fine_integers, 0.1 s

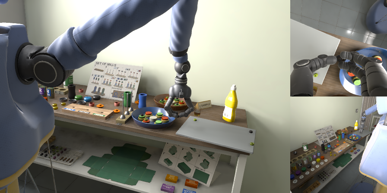R 394 -733 82, 0 -1 -100, 1 100 -1, 5, tips 0 -16 158, 15 13 160, -15 10 159. Base. Camera -792 -680 577, 94 10 -32, 12 -99 5
39437,-73278,8234,95,31400,-116,500,0,-1621,15801,1517,1302,16012,-1517,956,15921,0,0,0

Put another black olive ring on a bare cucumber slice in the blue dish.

41546,-68390,8167,90,31388,-5,334,0,-1532,15757,1517,1120,15919,-1517,943,15927,2,-6,-3
